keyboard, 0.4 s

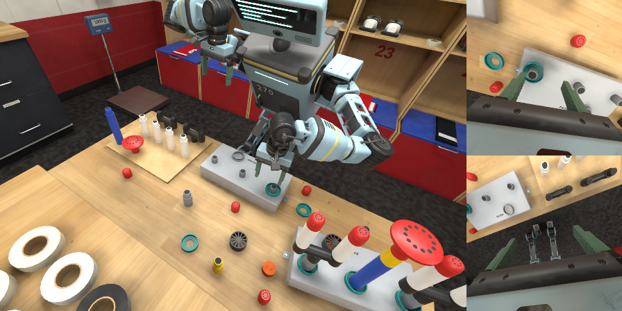R -40 366 799, 0 100 0, -78 0 63, 110. L 163 576 493, -2 100 -5, -90 0 43, 72. Base. Camera 705, 5 70 72, 100 -7 0

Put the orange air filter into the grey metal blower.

L> a3 r3 w1
